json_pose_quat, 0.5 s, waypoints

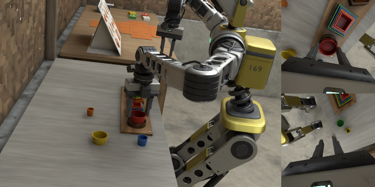R 283 -110 171, 0 0 -100, 100 -1 0, 30. L 309 286 55, 0 0 -100, -87 -50 0, 57. Base. Camera 158 1306 581, 13 -91 -40, -97 -21 14
{"right": {"position": [0.283, -0.110, 0.171], "rotation": [0.001, 0.710, 0.704, 0.001], "gripper": 0.030}, "left": {"position": [0.309, 0.286, 0.055], "rotation": [0.000, 0.866, -0.500, -0.001], "gripper": 0.057}, "base": [0.000, 0.000, 0.000]}

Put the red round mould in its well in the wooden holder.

{"left": {"position": [0.309, 0.286, 0.040], "rotation": [0.001, 0.866, -0.501, -0.001], "gripper": 0.054}}
